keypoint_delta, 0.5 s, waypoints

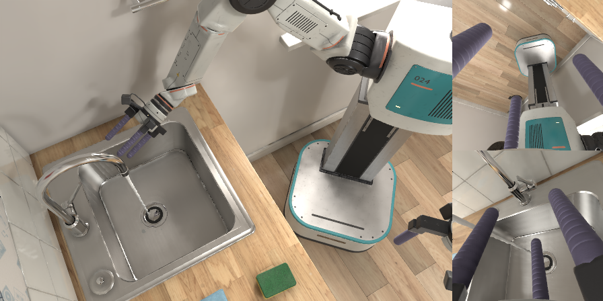R -299 956 502, -69 33 -64, -72 -22 66, 76. L 403 743 167, 0 100 0, -96 0 29, 116. Camera 1276, 0 89 46, 100 0 0

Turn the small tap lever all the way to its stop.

R542461534534531483475516532 L500500499501501500501501500
